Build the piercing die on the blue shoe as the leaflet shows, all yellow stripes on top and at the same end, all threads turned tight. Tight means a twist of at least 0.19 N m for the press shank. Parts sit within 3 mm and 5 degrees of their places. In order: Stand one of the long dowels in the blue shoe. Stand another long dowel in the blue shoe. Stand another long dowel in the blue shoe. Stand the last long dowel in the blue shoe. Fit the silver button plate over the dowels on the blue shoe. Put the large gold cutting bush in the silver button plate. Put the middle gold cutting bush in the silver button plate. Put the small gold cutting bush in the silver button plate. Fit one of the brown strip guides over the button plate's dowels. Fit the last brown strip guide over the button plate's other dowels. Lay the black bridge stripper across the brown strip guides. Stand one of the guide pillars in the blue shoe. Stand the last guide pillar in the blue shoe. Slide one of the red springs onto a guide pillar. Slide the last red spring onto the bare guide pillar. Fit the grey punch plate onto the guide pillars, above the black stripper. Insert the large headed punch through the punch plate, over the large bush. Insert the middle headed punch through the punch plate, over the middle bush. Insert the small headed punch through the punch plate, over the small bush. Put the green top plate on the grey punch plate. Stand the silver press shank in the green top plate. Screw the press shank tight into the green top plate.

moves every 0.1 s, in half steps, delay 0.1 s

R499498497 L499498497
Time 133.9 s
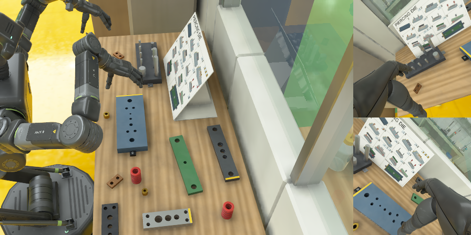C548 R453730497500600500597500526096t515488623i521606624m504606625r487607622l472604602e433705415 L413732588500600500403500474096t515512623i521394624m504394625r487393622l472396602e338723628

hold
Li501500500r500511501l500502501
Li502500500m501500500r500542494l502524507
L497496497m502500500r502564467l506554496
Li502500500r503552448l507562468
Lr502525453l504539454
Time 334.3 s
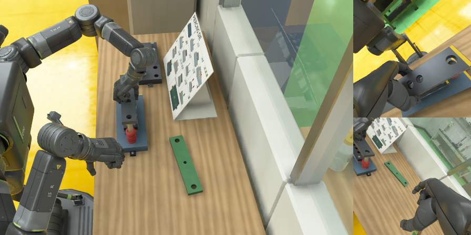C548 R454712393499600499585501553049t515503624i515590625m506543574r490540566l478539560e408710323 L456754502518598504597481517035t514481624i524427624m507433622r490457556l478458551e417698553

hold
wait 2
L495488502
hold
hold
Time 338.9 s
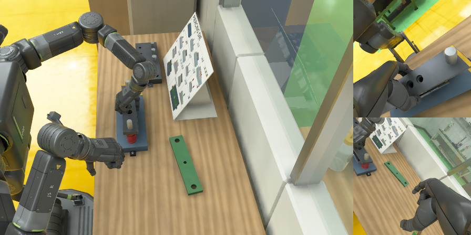C548 R454712393499600499585501553049t515503624i515590625m506543574r490540566l478539560e408710323 L456770502516599503597484516035t514481624i524428624m507433622r490457556l478458551e419706552

hold
L496488501500500500500
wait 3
L497498501t504469491i498513498m499509498
Lt501491499i499504500m500503500
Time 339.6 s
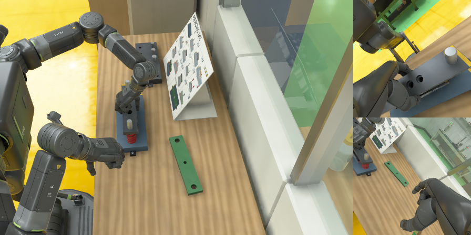C548 R454712393499600499585501553049t515503624i515590625m506543574r490540566l478539560e408710323 L456770502516599503597484516035t514481624i524428624m507433622r490457556l478458551e419706552

Lt500501500i500499500m500499500
hold
Lt500500499i500497500m500498499
Lt500501500i500496501m500498500
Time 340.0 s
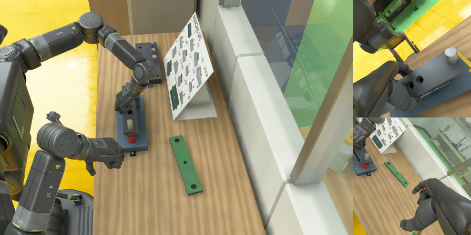C548 R454712393499600499585501553049t515503624i515590625m506543574r490540566l478539560e408710323 L456770502516599503597484516039t513484624i524427623m507432622r490457556l478458551e419706552

Lt501506500i500491502m500493501r500501502l500501501
Lt502511500i500482502m500483502r500501504l500502504
Lt502512500i500477501m499477502l501503504
Lt501507500i500475499m499478501r500501506l501501505
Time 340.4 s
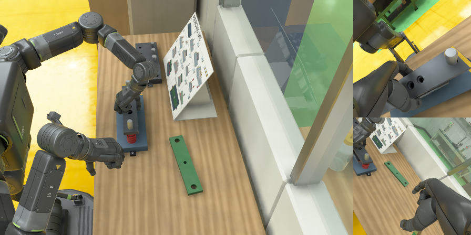C548 R454712393499600499585501553049t515503624i515590625m506543574r490540566l478539560e408710323 L456769502516599503597484516058t514492624i524418625m507420624r490458559l478460553e419706552

Lt500502500i500492500m499494501
Lt500499500i500504500m500503500r500501505l500500503
Li500510501
Li500508500l500500502
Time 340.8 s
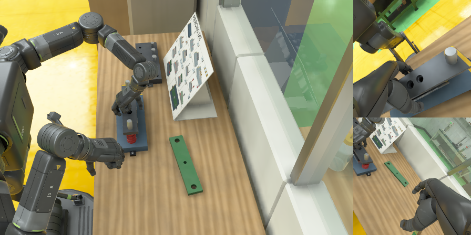C548 R454712393499600499585501553049t515503624i515590625m506543574r490540566l478539560e408710323 L456770502516599503597484516073t515496624i524406625m506409625r490460564l478461558e419706552

Lr500500501
Li500502500m500501500
Ll501500501
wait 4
L497498501501500498500
L499498502
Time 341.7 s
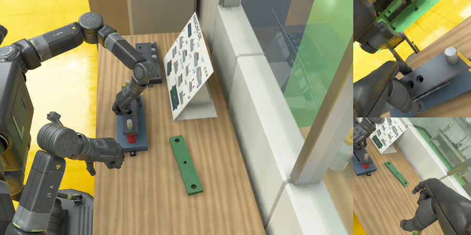C548 R454712393499600499585501553049t515503624i515590625m506543574r490540566l478539560e408710323 L456770502516599503597484516068t515495624i524412625m506412625r490460566l479460560e419706552

hold
hold
L497494501
L498476499
L498454499
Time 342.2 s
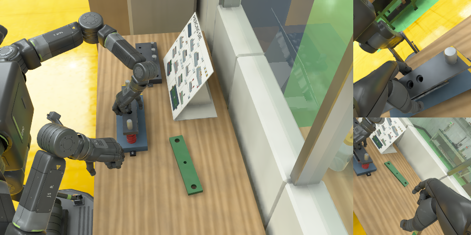C548 R454712393499600499585501553049t515503624i515590625m506543574r490540566l478539560e408710323 L456769502516599504597483516068t515495624i524412625m506412625r490460566l479460560e419705552

L497446501
L497452503
L497468501
hold
